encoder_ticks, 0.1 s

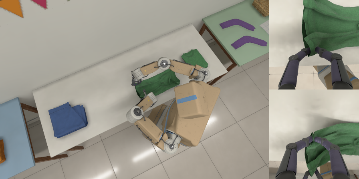R joints 101 -7 -122 54 -67 27 -81, 477 -94 109, 0 0 -100, -57 -82 0, 1, tips 0 -11 144, 0 7 143. L joints 106 -7 -114 109 -57 -16 -101, 348 -10 109, 31 -21 -93, -57 -82 0, 0, tips 0 9 143, 0 -7 144. Torso joints 497. Base. Camera 201 368 1512, 18 -27 -94, -87 -49 -2
3196,1966,659,2664,1283,2351,1125,1,0,-11,144,0,7,143,3250,1972,751,3292,1394,1861,900,0,0,9,143,0,-7,144,497,0,0,2048

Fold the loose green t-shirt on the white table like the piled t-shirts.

3204,1965,660,2664,1277,2359,1124,0,0,9,134,0,-19,128,3258,1974,759,3294,1390,1871,904,0,0,-8,134,0,21,127,497,0,0,2048
